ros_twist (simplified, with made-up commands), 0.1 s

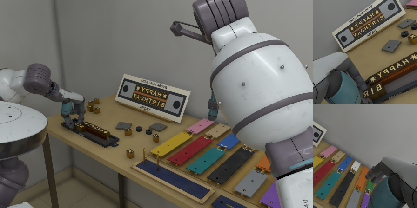R 651 -320 287, 0 0 -100, 100 0 0, 119, tips 21 -14 152, 30 130 154, 6 130 155. L 646 325 32, 6 2 -100, -99 -11 -6, 8, tips 22 -39 153, 23 -78 155, 8 -56 79. Base. Camera 24 -616 562, 71 59 -38, 64 -77 1

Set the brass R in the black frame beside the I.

right_twist: {linear: {x: 0.000, y: 0.000, z: 0.000}, angular: {x: 0.00, y: 0.00, z: 0.00}}
right_gripper: {position: 0.119}
right_thumb: {thumb_x: 0.000, thumb_y: 0.000, thumb_z: 0.000}
right_index: {index_x: 0.000, index_y: 0.000, index_z: 0.000}
right_middle: {middle_x: 0.000, middle_y: 0.000, middle_z: 0.000}
left_twist: {linear: {x: 0.000, y: 0.000, z: 0.000}, angular: {x: 0.00, y: 0.00, z: 0.00}}
left_gripper: {position: 0.000}
left_thumb: {thumb_x: 0.001, thumb_y: 0.035, thumb_z: 0.009}
left_index: {index_x: -0.010, index_y: -0.029, index_z: 0.002}
left_middle: {middle_x: 0.000, middle_y: 0.000, middle_z: 0.000}
cmd_vel: {linear: {x: 0.000, y: 0.000}, angular: {z: 0.00}}
